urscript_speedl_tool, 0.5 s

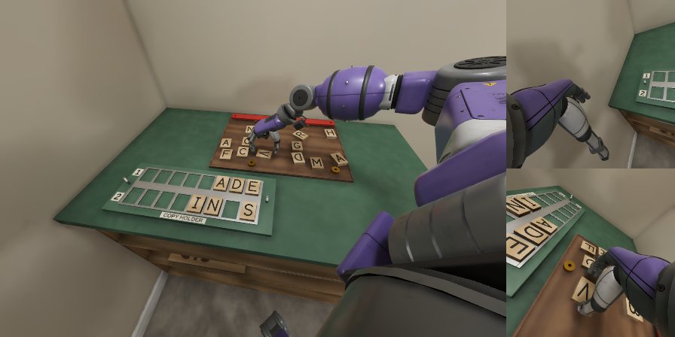R 39 402 470, 0 100 -1, -97 0 26, 62, tips 15 8 124, 23 85 126, 6 85 126, -10 41 66. L -472 200 90, 0 100 0, 64 0 -76, 96, tips 15 12 123, 21 -106 124, 4 -106 125, -13 -107 122. Base. Head -40 47. Camera 447, 0 73 68, 100 0 0

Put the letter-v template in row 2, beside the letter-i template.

speedl(in_tool([-0.001, -0.001, 0.029, 0.00, 0.00, -0.04]), a=5) # right
rq_move(89) # right
set_thumb([0.000, 0.000, 0.000]) # right
set_index([0.000, 0.000, 0.000]) # right
set_middle([0.000, 0.000, 0.000]) # right
set_ring([0.000, 0.000, 0.000]) # right
speedl(in_tool([0.000, 0.000, 0.000, 0.00, 0.00, 0.00]), a=5) # left
rq_move(0) # left
set_thumb([0.000, 0.000, 0.000]) # left
set_index([0.000, 0.000, 0.000]) # left
set_middle([0.000, 0.000, 0.000]) # left
set_ring([0.000, 0.000, 0.000]) # left
set_base([0.000, 0.000, 0.000])
set_head([0.00, 0.00])
